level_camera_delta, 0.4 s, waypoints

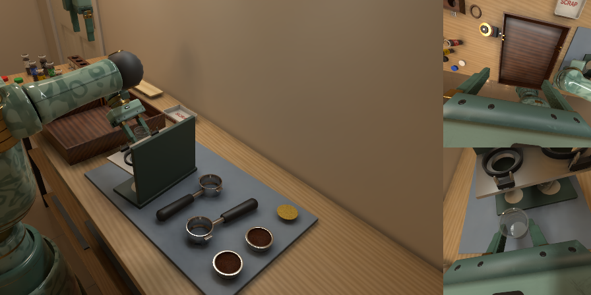R -231 614 933, 55 71 -44, -63 0 -78, 44. L -452 357 1183, -1 100 0, 65 1 -76, 110. Base. Camera 694, 2 56 83, 100 -4 0

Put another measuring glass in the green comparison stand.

R499512500500500500489 L500500500 B500500500
